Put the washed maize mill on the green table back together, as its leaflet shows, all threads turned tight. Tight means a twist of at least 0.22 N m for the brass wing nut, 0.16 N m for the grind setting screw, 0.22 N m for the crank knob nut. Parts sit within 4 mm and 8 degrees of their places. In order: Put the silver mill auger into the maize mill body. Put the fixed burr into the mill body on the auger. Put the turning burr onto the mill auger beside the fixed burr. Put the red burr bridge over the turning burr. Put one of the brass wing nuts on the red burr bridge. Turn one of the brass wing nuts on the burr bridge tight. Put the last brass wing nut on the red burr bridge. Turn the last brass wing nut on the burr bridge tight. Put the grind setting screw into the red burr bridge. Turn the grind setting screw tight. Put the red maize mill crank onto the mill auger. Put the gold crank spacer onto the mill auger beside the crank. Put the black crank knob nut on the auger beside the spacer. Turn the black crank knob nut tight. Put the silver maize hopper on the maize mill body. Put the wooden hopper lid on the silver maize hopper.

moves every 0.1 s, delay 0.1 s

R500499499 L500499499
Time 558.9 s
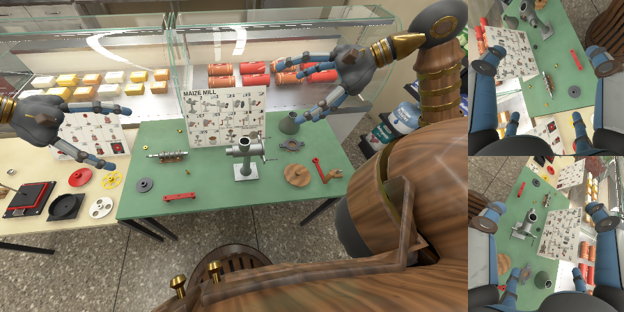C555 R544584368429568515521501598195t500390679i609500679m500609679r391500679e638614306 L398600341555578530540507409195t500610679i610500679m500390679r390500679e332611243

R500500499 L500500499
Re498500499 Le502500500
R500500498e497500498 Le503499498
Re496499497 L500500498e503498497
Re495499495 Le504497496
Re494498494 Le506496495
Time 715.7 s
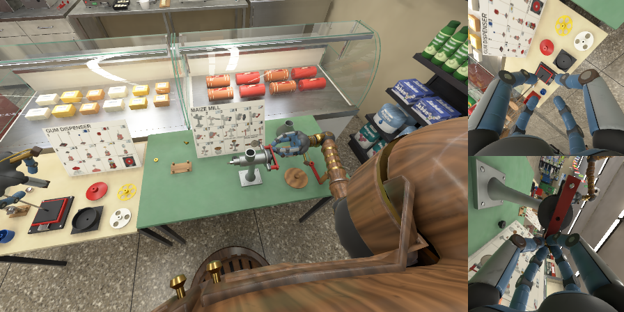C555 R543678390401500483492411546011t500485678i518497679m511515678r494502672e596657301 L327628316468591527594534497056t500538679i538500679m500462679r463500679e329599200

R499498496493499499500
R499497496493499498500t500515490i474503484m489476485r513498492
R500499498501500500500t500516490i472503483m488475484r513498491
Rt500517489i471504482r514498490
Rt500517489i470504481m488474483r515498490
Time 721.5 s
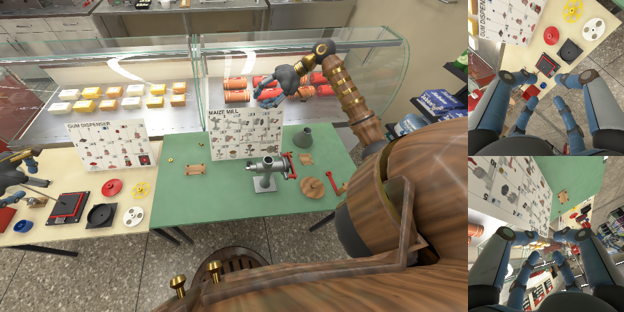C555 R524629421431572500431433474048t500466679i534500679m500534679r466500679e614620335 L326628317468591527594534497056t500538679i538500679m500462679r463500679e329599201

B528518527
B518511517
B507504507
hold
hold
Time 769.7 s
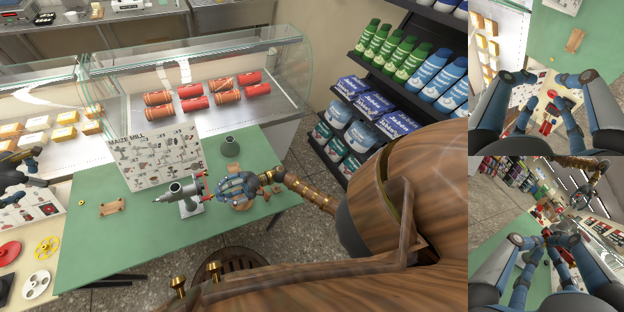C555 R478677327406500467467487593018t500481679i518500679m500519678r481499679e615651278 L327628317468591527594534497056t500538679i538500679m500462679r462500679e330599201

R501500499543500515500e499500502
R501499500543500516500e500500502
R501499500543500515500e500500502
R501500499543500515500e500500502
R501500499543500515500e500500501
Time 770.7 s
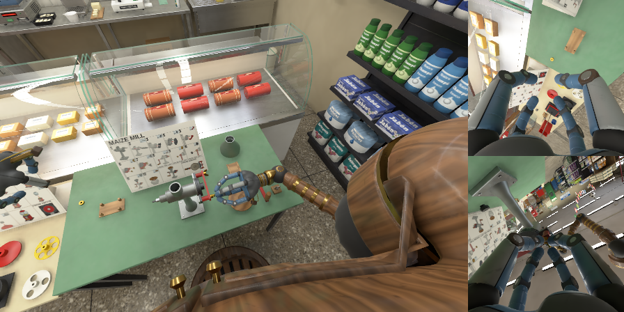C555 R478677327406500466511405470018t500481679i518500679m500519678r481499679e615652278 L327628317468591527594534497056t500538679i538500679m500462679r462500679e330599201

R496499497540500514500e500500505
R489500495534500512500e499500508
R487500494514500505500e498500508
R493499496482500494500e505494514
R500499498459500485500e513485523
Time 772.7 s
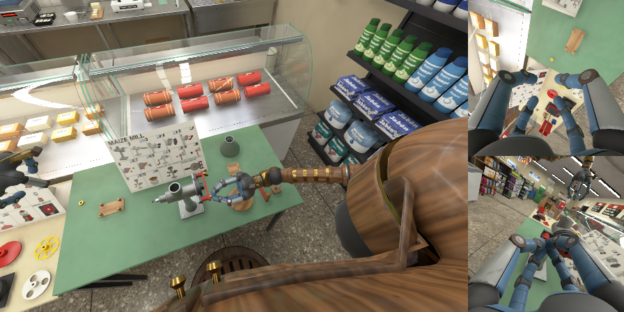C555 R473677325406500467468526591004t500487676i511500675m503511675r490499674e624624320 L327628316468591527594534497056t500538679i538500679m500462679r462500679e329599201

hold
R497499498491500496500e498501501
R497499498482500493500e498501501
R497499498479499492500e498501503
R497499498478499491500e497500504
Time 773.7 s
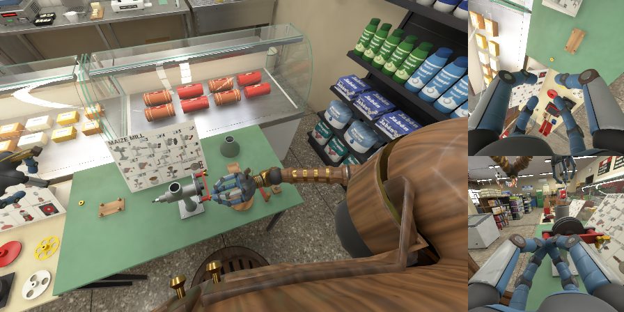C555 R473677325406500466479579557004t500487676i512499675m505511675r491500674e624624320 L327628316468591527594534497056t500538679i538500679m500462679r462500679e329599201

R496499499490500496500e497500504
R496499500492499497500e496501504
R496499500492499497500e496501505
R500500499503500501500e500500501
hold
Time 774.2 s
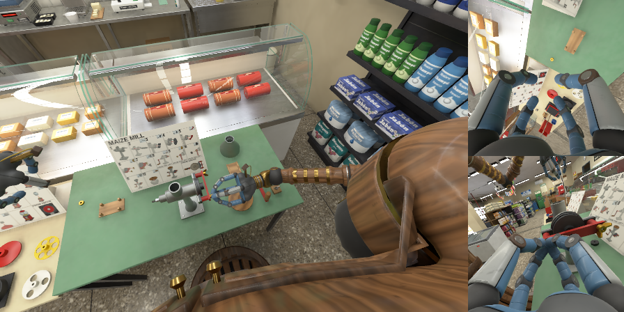C555 R473677325406500467485589544004t500487676i513498675m506511675r492500673e624624319 L327628317468591527594534497056t500538679i538500679m500462679r462500679e329599201

hold
hold
hold
R499499501507498502500t500518487i472502479m496475480r522500482e497509492
R500499502514497505500t500506494i487502490m496490491r507500493e497517482
R501499502514498505500t500490501i508501501m496510502r488500503e498516482
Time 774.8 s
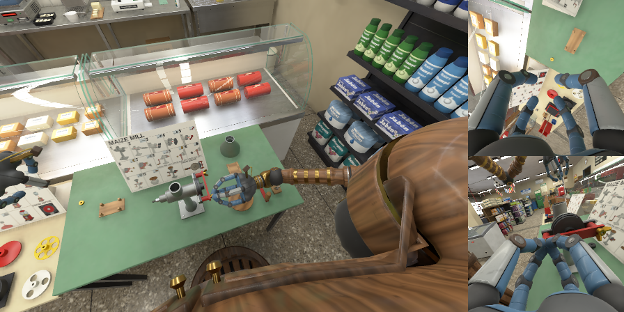C555 R473677325406500467482584551004t500487676i513499675m506510675r492500673e625626317 L327628316468591527594534497056t500538679i538500679m500462679r462500679e329599201

R503499502510499503500t500484503i517501504m496519505r479500506e499512485
R509499503505500502500t500483504r478501507e501509484
R514499504502500501500t500490502m498512503r486501504e503507482
R520499506t500498500i505500501r495500501e505506480
R521500507t500501500e504505481
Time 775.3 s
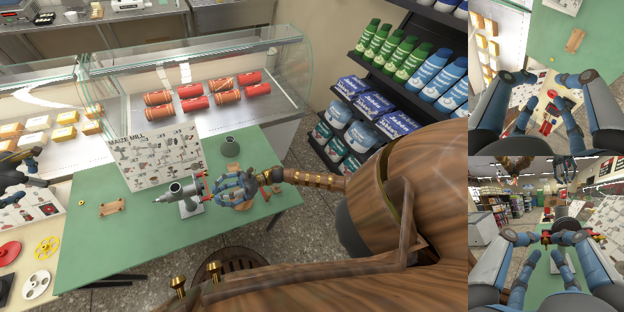C555 R477677327406500466477574563040t500469679i528500679m501528679r470500679e626632306 L327628316468591527594534497056t500538679i538500679m500462679r462500679e330599201

R514500504r501500500e502504489
hold
hold
hold
hold
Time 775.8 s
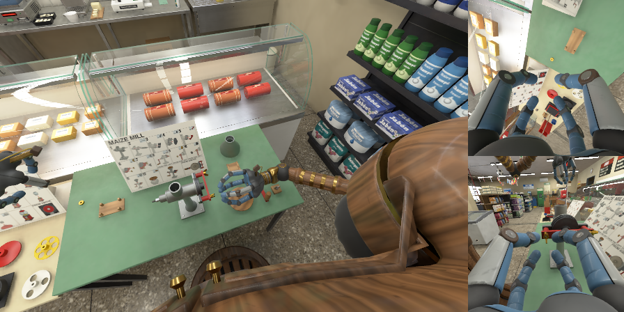C555 R482677329406500466477574563040t500470679i530500679m500530679r470500679e628633301 L327628316468591527594534497056t500538679i538500679m500462679r462500679e329598201

hold
R499499498503500502500t500506500i494500500m500494500r506500500
R497499498505500502500t500511500i489500500m500489500r511500500
R495500497504500501500t500504498i494500497m500494497r506500497
R492500496t500513493i481500490m500481490r519500490
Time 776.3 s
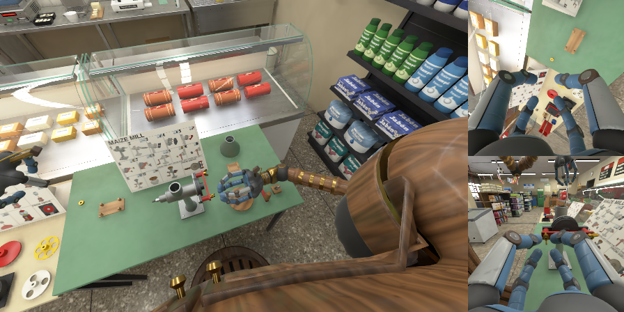C555 R481676329406500466476571566026t500478679i523500679m500524679r477500679e627634300 L327628316468591527594534497056t500538679i538500679m500462679r462500679e329599201

R490500495t500503500i497500500m500496500r503500500
R490499495t500506498i492500497m500492497r508500497
R488499495502500501500t500512493i483500490m500484490r517500489
R487499494504501502500t500499502i502500503m500502503r498500503
R491499495500501500500t500496505r494500506
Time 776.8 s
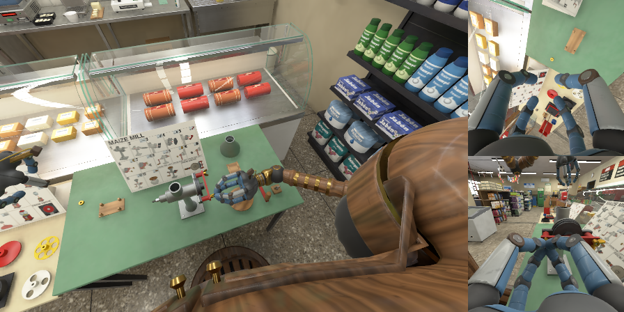C555 R475676326406500466475569568003t500487674i510499672m501510672r490499672e624636301 L327628316468591527594534497056t500538679i538500679m500462679r462500679e329598201

R493499495494500498500t500497504i506501506
R493500496490499497500t500504497i496500498m500493496r501502500
R496500498488500496500t500515490i479500486m499479486r517501488
R499499499486500494500t500518488i474500482m499474482r525501482e500496506
R499499499484500494500t500520487i473500480m498473481r526501481e499499503
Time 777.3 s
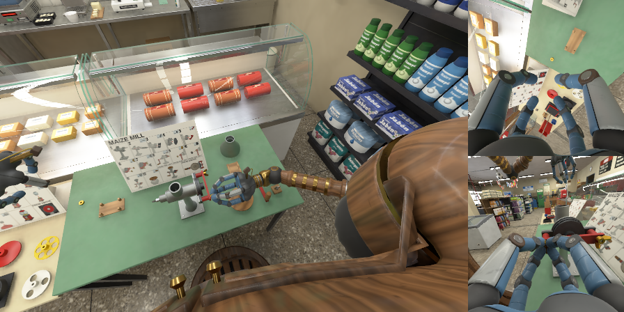C555 R473677325406500466479579557009t500485677i513500676m502513676r489499675e623636303 L327628317468591527594534497056t500538679i538500679m500462679r462500679e330599201

R499499499483500494500t500521486i475499483m495475482r523501484
R498499499482500494500i473500481m495473480r525501482e499499503
R498499500482500493500t500522485i471500479m494472479r525500481e498503498
R498499500483500494500i470500478m494471478r525500479e498504497
R498499500489500496500t500523484r526500479
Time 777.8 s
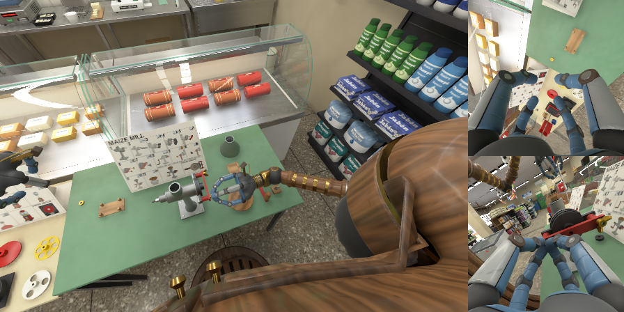C555 R473677325406500466489595530006t500485677i513499675m507510674r492500674e623636303 L327628317468591527594534497056t500538679i538500679m500462679r462500679e329599201

hold
hold
R498499501516500506500r525500480
R500499501532500512500t500515490i479502486m493483488r515500488
R501498501528499511500t500498498i500502498m496504499r495501499
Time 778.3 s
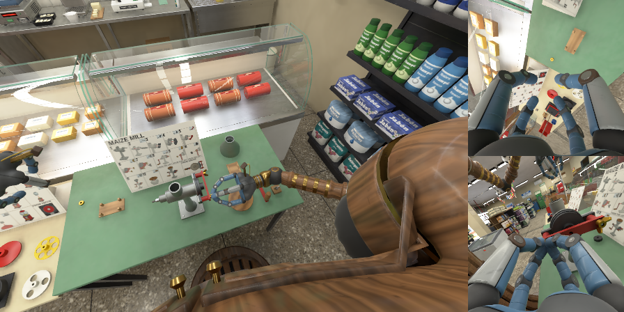C555 R473677325406500467486590542004t500486676i513498675m506510674r492499674e623638300 L327628317468591527594534497056t500538679i538500679m500462679r462500679e329599201

R504498502517499507500t500485502i515502503m496518504r480502504
R510499503508499503500t500483503i517501504m497519505r478502505
R515500505
R520499506t500496501i507500502r493500502
R522499507
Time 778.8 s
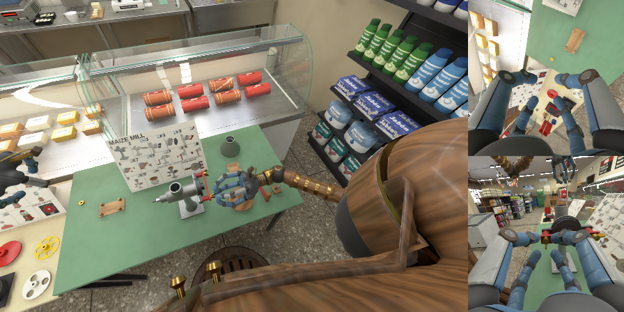C555 R478677327406500466478576560039t500470678i528500678m500528678r470500678e622641294 L327628316468591527594534497056t500538679i538500679m500462679r462500679e330599201

R515500504
hold
hold
hold
hold
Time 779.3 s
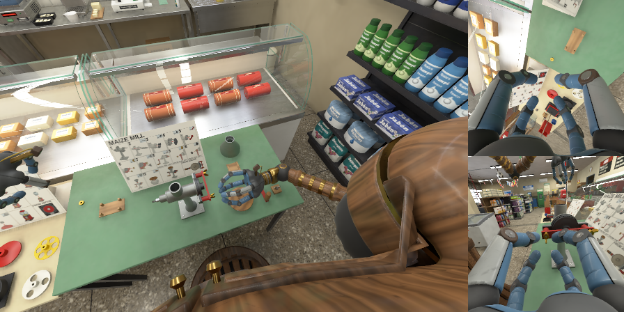C555 R482677329406500466478577560040t500470679i530500679m500529678r470500679e625640292 L327628316468591527594534497056t500538679i538500679m500462679r462500679e330599201

hold
R505497502503500500500i499500500r501500500
R510495506506500500500t500507497i490500496m500490496r511500496
R516494514511500500500t500502500i498500500m500499500r502500500
R520494524517500500500t500505498i492500497m500492497r508500497e507489508
R523497533523498498500t500513494i481500490m500481490r519500490
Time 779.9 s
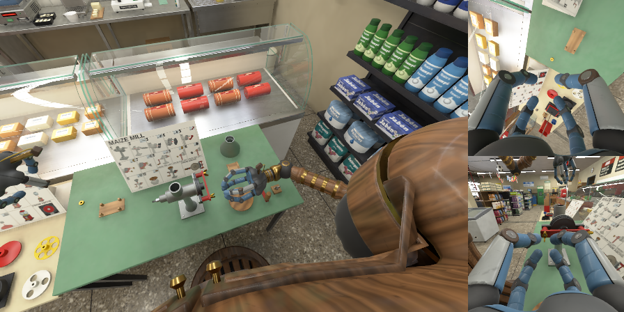C555 R486675332406503466478570568031t500474677i524500677m500524677r475500677e627638292 L327628316468591527594534497056t500538679i538500679m500462679r462500679e330599201

R524500538527496495500t500501500i499500500m500499500r502500500
R524502538529495492500t500494504i510500505m500509505r491500505
R524504533530494490500t500491505i514500507m500514507r486500507
R525505526529493489500e514469523
R525505521527492487500e515464523
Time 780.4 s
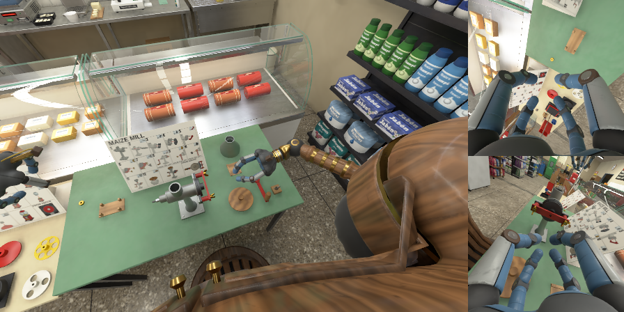C555 R499677352411531467476531592032t500473679i525500678m500525678r475500678e631627302 L327628316468591527594534497056t500538679i538500679m500462679r462500679e330599201

R524506516526491485500
R524506512525492484500
R523506507525495485500
R523506503525498485500
R523506500524498484500
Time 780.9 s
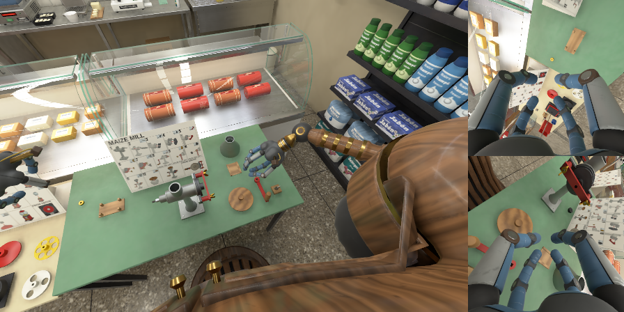C555 R513682361429567480465491593036t500472679i527500679m500528679r472500679e640607310 L327628316468591527594534497056t500538679i538500679m500462679r462500679e329599201

R524507498522496483500
R525508497520493481500
R527509496518491480500
R529511493514488478500
R532513490510485476500
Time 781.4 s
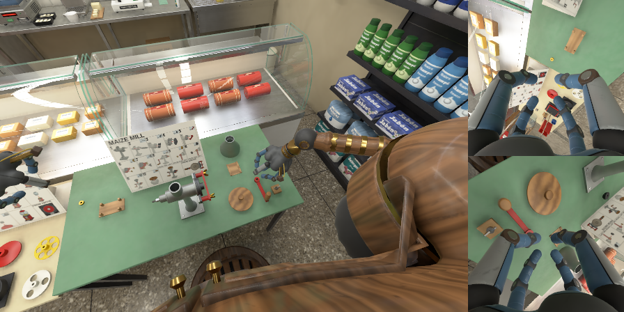C555 R527687361456589506448469580036t500472679i527500679m500528679r472500679e646590311 L327628316468591527594534497056t500538679i538500679m500462679r462500679e329599201

R534516488505482476500
R534519486500481477500
R529521486496481481500
R523521487494483486500
R515518491495488491500
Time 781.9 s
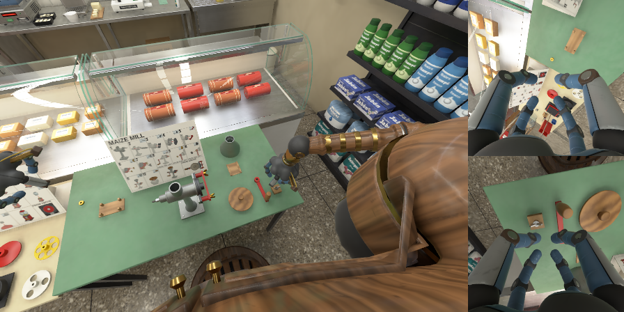C555 R546697355492599506416490554036t500472679i527500679m500528679r472500679e641579326 L327628316468591527594534497056t500538679i538500679m500462679r462500679e329599201

R508513495497493495500
R503507497
R501502499499499499500
hold
R500499499500500500500
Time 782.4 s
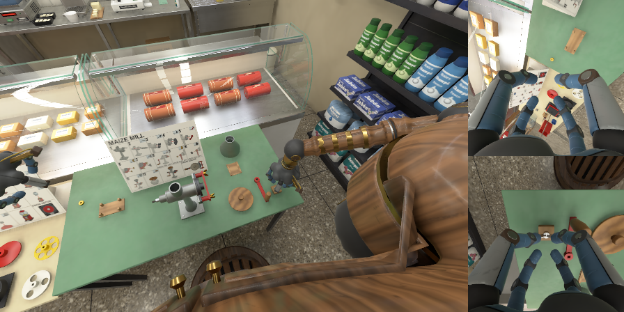C555 R550703352500600500410500543036t500472679i527500679m500528679r472500679e636578332 L327628316468591527594534497056t500538679i538500679m500462679r462500679e329599201

R500500499
R502505499
R503510499
R502513499e497508502
R501514499e496507504
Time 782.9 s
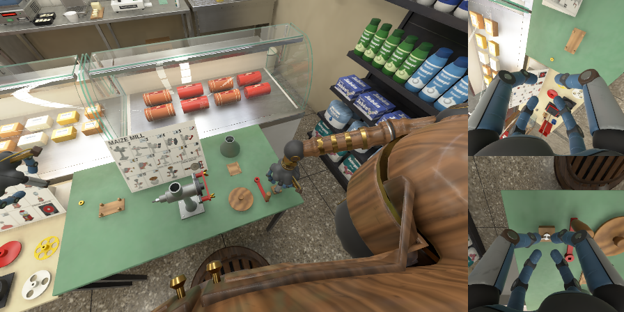C555 R551706352500600500410500543036t500472679i527500679m500528679r472500679e636580332 L327628316468591527594534497056t500538679i538500679m500462679r462500679e329599201

R501514499e497509502
R501512499
R501509499
R500506499t500503500i497500500m500498500r503500500
R499505499t500506500i495500500m500495500r505500500
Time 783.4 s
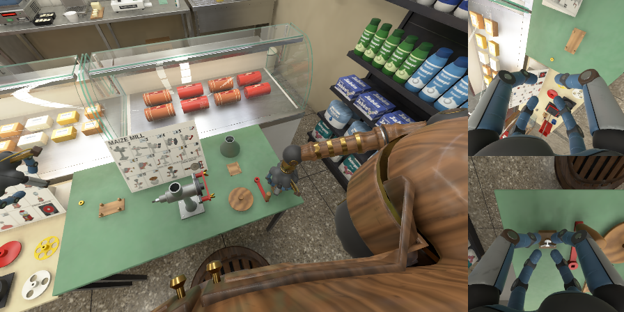C555 R551713352500600500410500543036t500472679i527500679m500528679r472500679e635584332 L327628316468591527594534497056t500538679i538500679m500462679r462500679e329599201

R499503500i495500500r506500500
R499501500t500506500i495500500m500495500r506500500
R499500499t500506500i495500500m500495500r506500500
Rt500506500i495500500m500495500r506500500
Rt500506500i494500500m500495500r506500500
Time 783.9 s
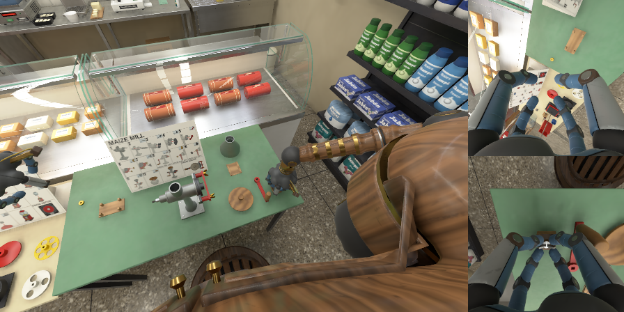C555 R550714352500600500410500543021t500481679i521500679m500522679r480500679e634586332 L327628316468591527594534497056t500538679i538500679m500462679r462500679e329599201

Rt500506500i494500500m500495500r506500500
Rt500506499i494500499m500494499r507500499
Rt500502499i498500499m500498499r503499498
Rt500506496i492500495m500492495r509499494
Rt500510493i486500491m500486491r516499490
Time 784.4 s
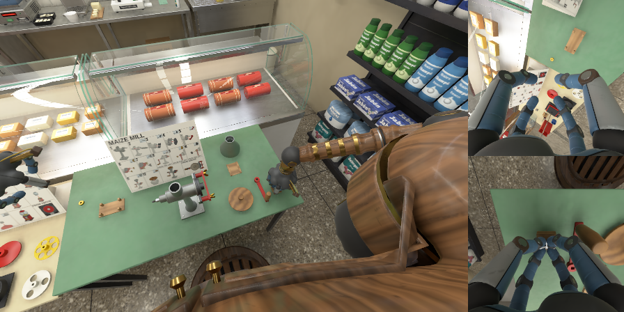C555 R550714352500600500410500543010t500487680i516500680m500517680r485501680e634586332 L327628316468591527594534497056t500538679i538500679m500462679r462500679e329599201

Rt500513492i482500490m500483490r519499489
Rt500510494i488500493m501488493r515498491
Rt500511494i489500494r515497491
Ri488501493m501488494r517497491
Rt500512493i487501492m501487493r517497490
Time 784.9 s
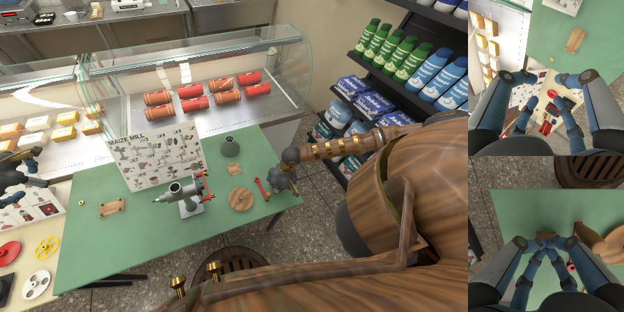C555 R550714352500600500410500543005t500488678i512500677m499513677r487502678e634586332 L327628316468591527594534497056t500538679i538500679m500462679r462500679e330599201

hold
hold
R500495499
R500488500501499501500r517496489
R499479504502495503500
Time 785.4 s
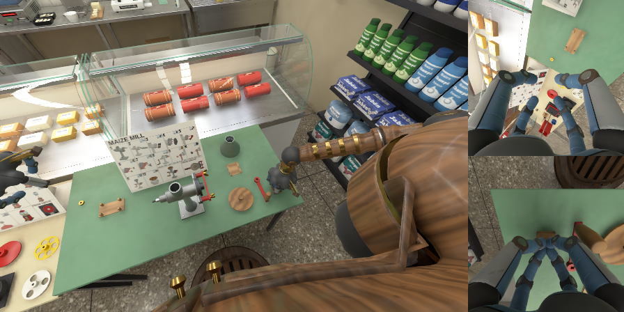C555 R550713352500600500410500543005t500488678i512499677m499513677r487502679e635585332 L327628316468591527594534497056t500538679i538500679m500462679r462500679e329599201

R496473509503491507500
R491474516505487513500
R485479522507484519500m502488493r517495490
R482485523507483522500
R482489521505484522500
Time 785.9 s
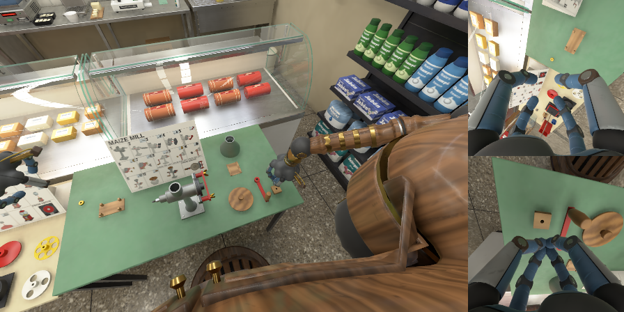C555 R545701360481598506405480524005t500488678i512499677m499513677r487501678e640574328 L327628316468591527594534497056t500538679i538500679m500462679r462500679e330599201

R486492516502487518500i487502493r518494489
R489494512501490514500e493487511
R490496510500491513500e502507497
R490497507499491513500e509533482
R488496506498490514500e511553472
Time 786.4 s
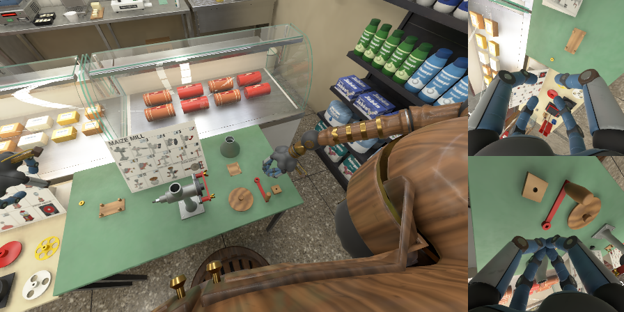C555 R536697368451587501413451501005t500488678i512499677m499513677r487501678e640568328 L327629316468591527594534497056t500538679i538500679m500462679r462500679e330599200

R486494506498488515500r518493489e505557475
R484495506497486516500
R480495506496484518500
R476494504497484520500
R473493501500486522500e478554497
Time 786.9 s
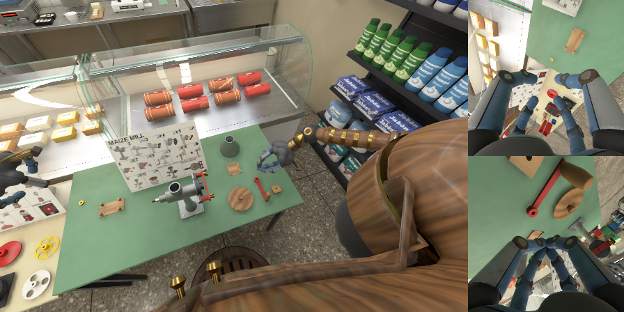C555 R526693372430569482433427485005t500488678i512499677m499513677r487501678e640596318 L327628316468591527594534497056t500538679i538500679m500462679r462500679e329599201

R470492496504488524500t499513493i488503493m503489494r518492489e476553493
R465491491507491526500e474555487
R461490485509493526500e474552483
R459489479510494524500t499513492r518491489e473548482
R458488474512495522500e474544479
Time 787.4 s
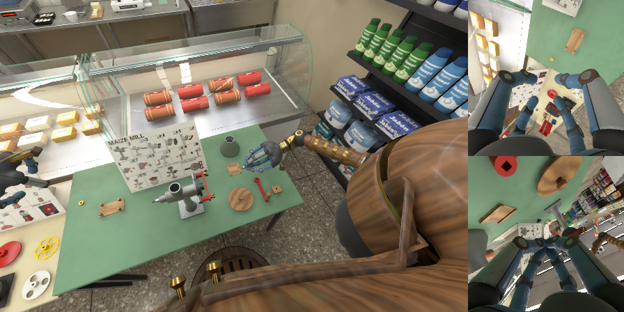C555 R508687368411534468477408467005t500488679i512499677m499513677r487501678e628625312 L327628316468591527594534497056t500538679i538500679m500462679r462500679e329599200

R458488470513496520500e475539476
R459488466513497518500e477534475
R460488463513498516500e479530474
R465489465512498513500t499513492e482525476
R471490470511499510500t499513492r518490489e484519481
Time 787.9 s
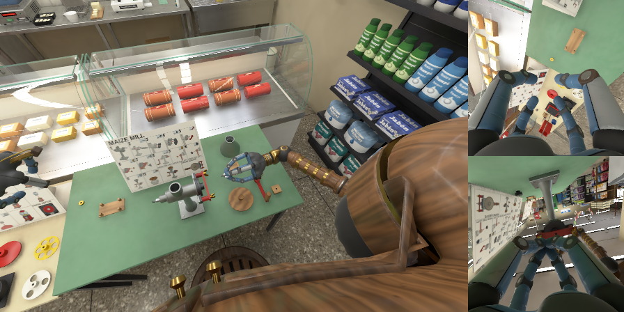C555 R485680351406508466513417445005t500488679i512499677m499513677r487501678e615646298 L327628316468591527594534497056t500538679i538500679m500462679r462500679e330599201

R479494478509500508500t499513491r518490488e488513486
R486497486506500505500t499513491
R493498493504500503500t499514491i488504493m504489494
Rt499514492
Rt499514492m504490494
